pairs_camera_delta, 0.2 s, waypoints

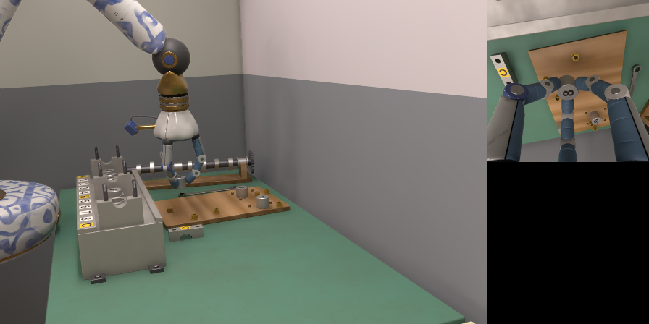R -136 33 1061, 2 95 32, 33 -31 89, 23, tips 0 -20 146, 17 9 147, -17 9 146. Base. Camera 353, -4 -97 -22

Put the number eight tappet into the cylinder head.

position x=-7 y=-8 z=-23 rotation rx=-1.3 ry=+15.7 rz=+4.7 grip=-15 thumb thumb_x=+0 thumb_y=+11 thumb_z=-5 index index_x=-14 index_y=-8 index_z=-7 middle middle_x=+14 middle_y=-8 middle_z=-7
